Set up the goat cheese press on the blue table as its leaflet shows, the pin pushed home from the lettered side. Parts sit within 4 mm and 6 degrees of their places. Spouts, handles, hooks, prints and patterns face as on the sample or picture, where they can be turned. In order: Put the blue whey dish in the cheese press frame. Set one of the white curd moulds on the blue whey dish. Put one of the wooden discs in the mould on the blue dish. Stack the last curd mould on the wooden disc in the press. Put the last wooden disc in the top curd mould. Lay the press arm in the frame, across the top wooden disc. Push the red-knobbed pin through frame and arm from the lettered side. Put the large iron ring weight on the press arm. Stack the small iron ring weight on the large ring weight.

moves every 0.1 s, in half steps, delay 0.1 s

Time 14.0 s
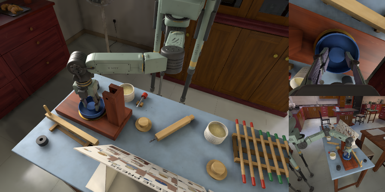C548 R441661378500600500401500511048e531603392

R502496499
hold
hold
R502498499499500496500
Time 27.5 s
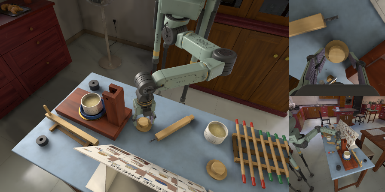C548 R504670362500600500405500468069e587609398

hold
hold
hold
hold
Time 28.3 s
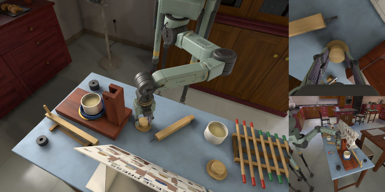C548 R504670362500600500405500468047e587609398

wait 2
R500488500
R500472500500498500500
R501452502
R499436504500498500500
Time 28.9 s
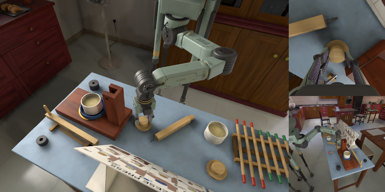C548 R504666362500600500405500467047e587608398

R493422519500496500500
R487412539500496500500
R478422565500496500500
R468434581502494499500
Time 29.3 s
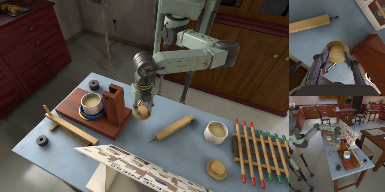C548 R502650368500600499406500465047e586600400

R456446584502494499500
R443448582502494499500
R426452568500494500500
R413458551500494500500e424458489
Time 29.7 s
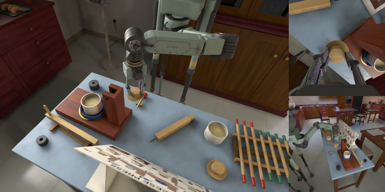C548 R492638385500600499408500461047e581591400

R400466528502494499500
R393476505501494502500
R393486484501494502500
R393492469
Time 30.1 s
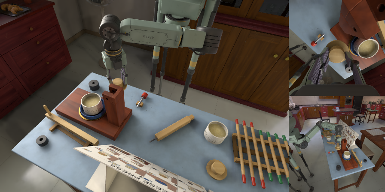C548 R471631390501600500410501457047e562584398

R396500458498496501500
R400506453498494501500
R416518456
R437528464497496503500
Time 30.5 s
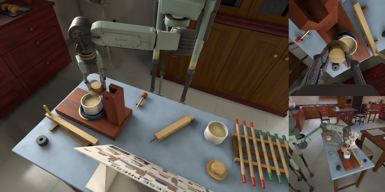C548 R449631381501600501411502454047e538585396

R464532477
R486530489
R499520496
hold
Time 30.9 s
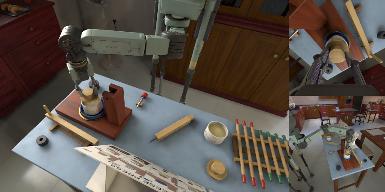C548 R442638378500600500412500452047e529589396

R501500498
hold
hold
R500508500
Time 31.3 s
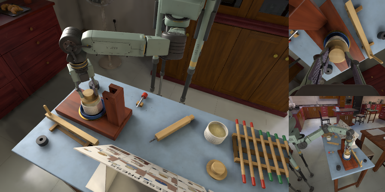C548 R442638377500600500412500452047e530590396

R499516498
R499522498
R500522500
R502520499
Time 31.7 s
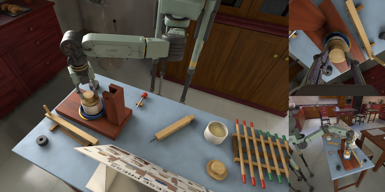C548 R442641377500600500412500452047e530591395

R502518499
R500518500
R498516501500500500515
R500510500
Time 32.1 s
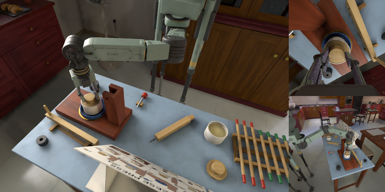C548 R442645377500600500412500453047e531593394

R500502500
hold
hold
hold
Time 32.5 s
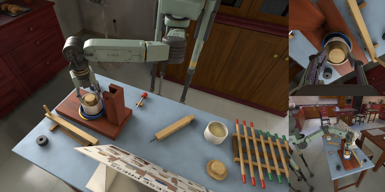C548 R442646377500600500412500452062e531593394

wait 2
R500488500
R500474500500498500500
R507456504
R522450512500498500540
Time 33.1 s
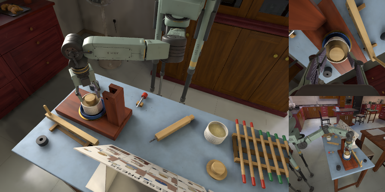C548 R442642377500600500412500452062e530592395

R554466528500498500540
R583492540500496500540
R602506541502496499540
R609508536502496499500
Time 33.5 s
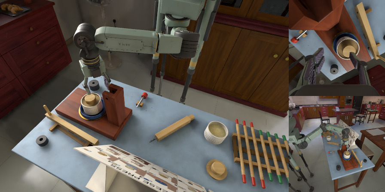C548 R455637384500600499413499450079e541587395

R610510526
R611510517501496498500
R616512505e610500526
R613510495502496499500
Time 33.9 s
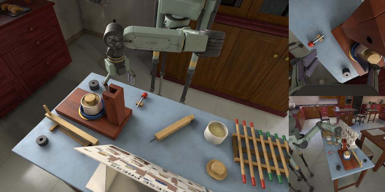C548 R478639388500600499415499448107e565587397

R614510485502496499500
R614510476
R609510466501496498500
R605512460
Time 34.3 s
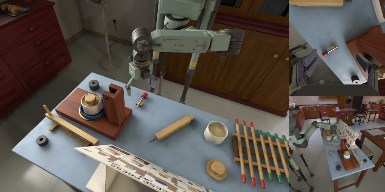C548 R502641385500600499416499446107e588589405

R606512456502496499500
R606510456
R606508456499496498500
R604510456499496498500
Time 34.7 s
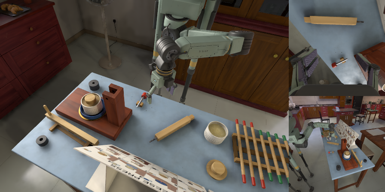C548 R524643376499600500417500444107e604595413

R606510456
R603510455500496500500
R603510455
R604510456499496498500
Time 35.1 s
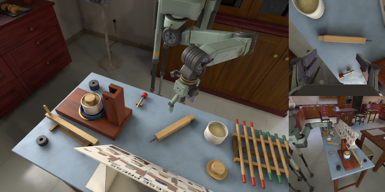C548 R547645366499600500419500441107e614599422

R604510456
R604510456499496498500
R604510456
R602514457498496499500
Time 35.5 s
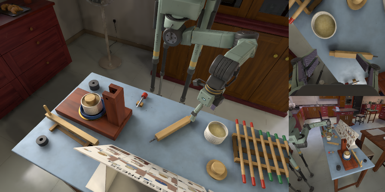C548 R569647357500600501420500440107e620603428

R585526464
R561536473499496498500
R535538483
R512532492
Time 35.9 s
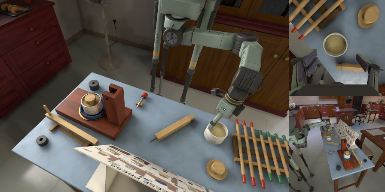C548 R585653350500600501422500438107e623606431

R501518498
R498506501
hold
hold
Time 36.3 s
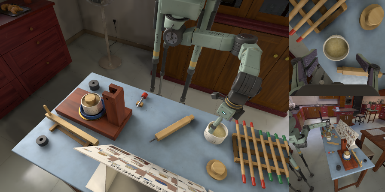C548 R586656350501600500422501438107e623608431

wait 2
R501508498
R505518496
R507530496
R507536496
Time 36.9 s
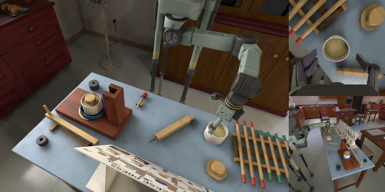C548 R586658349501600500422501438107e623609431

R505540496
R502536499
R500530500
R500524500
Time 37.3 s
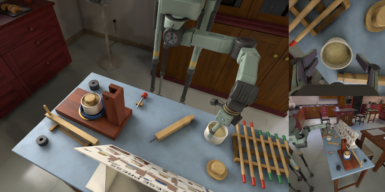C548 R587666349500600500422500438107e624613431

R500514500
R500504500
hold
R500498500501500502477
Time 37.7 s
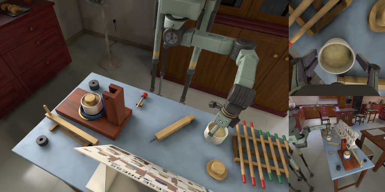C548 R587669349501600500422501438107e624615431

hold
hold
hold
hold
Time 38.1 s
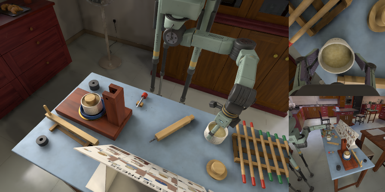C548 R587669349500600500422500438094e624615431

hold
hold
R500502500498500501491
hold
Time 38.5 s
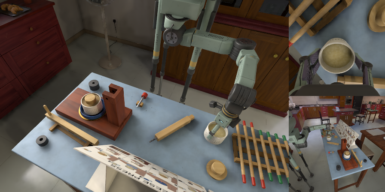C548 R587669349500600500422500438089e624615431

R500502500500500500500
hold
hold
hold
hold
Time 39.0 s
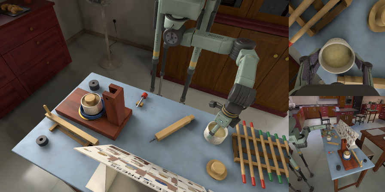C548 R587669349500600500422500438089e624615431

R500488500
R500474500
R500450500
R494432502
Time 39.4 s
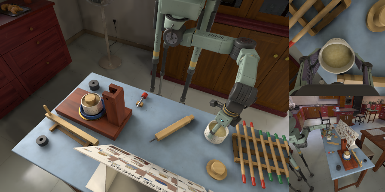C548 R587666349500600500422500438089e624614431

R474416510500498500500
R450418521
R424434533500498500500
R408458540
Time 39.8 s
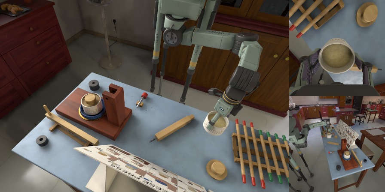C548 R580650352500600500423500437089e622606430

R402470542
R398472543500498500500
R396472544
R398472543
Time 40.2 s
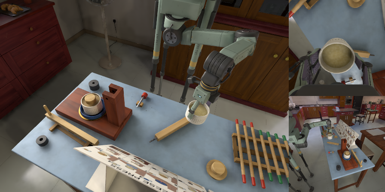C548 R559644361501600500424500436089e619601427

R396472544
R400474542501498502500
R400474542
R398472543500498500500
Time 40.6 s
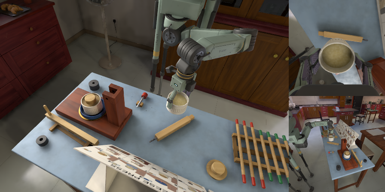C548 R537639370500600500424500435089e612595421

R399472545e444462465
R400472542e440462466
R400474542e435466465
R398474543501498502500e430468467
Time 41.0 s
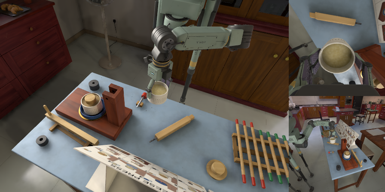C548 R516634379501600500425500434089e600588413

R399474539e423488458
R394472536e412502451
R392476528500498500500
R391480518
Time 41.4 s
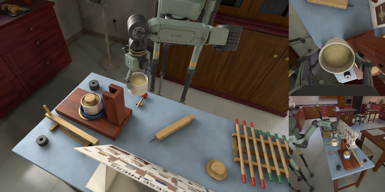C548 R494629387500600500425500434089e583585404

R390480508
R391484497
R389486485499498502500
R389490477
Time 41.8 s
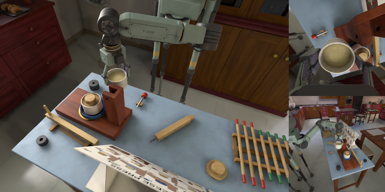C548 R470626388501600501426501433089e561581399

R395492464498498501500
R400498457
R419512459499498502500
R438526466
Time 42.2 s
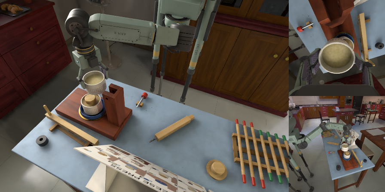C548 R448625381501600501427501432089e537582398

R466530477
R488526489
R503516495
hold
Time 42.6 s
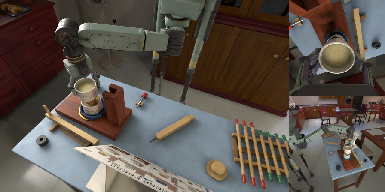C548 R441632378500600500427500431089e528586397

R502496499
hold
hold
R500504500
R500512500
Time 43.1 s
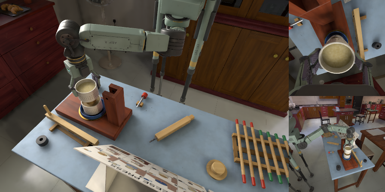C548 R442632377500600500427500431089e529587397

R502518501
R502518501
R501516502
R500516500502500499514
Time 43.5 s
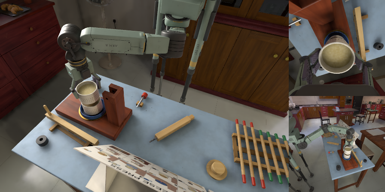C548 R442636378500600500427500431089e529588396

hold
hold
R500500500
hold
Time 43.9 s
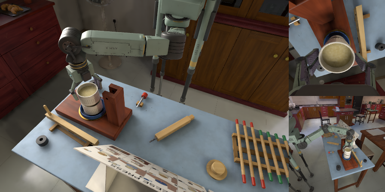C548 R442638378500600501427500431102e529590396

hold
hold
hold
R500488500
R500472500
